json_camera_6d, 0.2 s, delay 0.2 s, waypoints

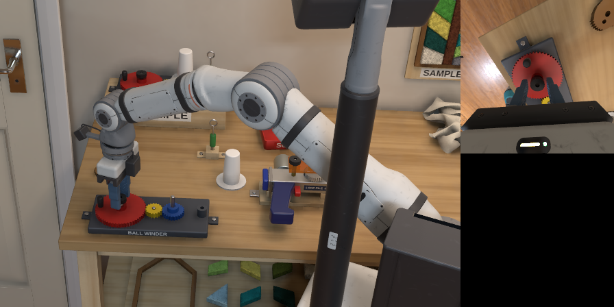R -241 96 1682, -3 82 57, 33 -53 78, 36. Camera 1111, 4 -82 -57
{"arm": {"position": [-0.241, 0.096, 1.682], "rotation": [-0.945, -0.214, 0.249, 0.326, -0.531, 0.782], "gripper": 0.036}}

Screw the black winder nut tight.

{"arm": {"position": [-0.241, 0.096, 1.682], "rotation": [-0.987, 0.063, -0.146, -0.156, -0.565, 0.811], "gripper": 0.036}}
